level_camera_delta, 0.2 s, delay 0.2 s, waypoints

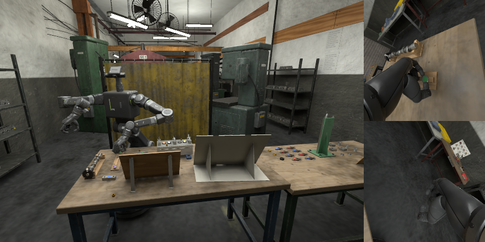R -784 388 1156, -8 99 8, -68 0 -73, 18, tips 17 24 107, 17 70 108, 6 43 74, -10 40 66, -22 39 60. L -476 575 1211, 7 99 -8, 74 0 68, 10, tips 18 -29 107, 18 -63 108, 6 -44 70, -10 -40 62, -21 -40 56. Base. Camera 590, 0 26 97, 100 1 0

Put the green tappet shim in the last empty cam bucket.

R500500500500499500501t500500500i500500500m500500498r500499499l500499499 L500500500500500500490t499498498i501505498m500500497r500500497l500500499 B500499499
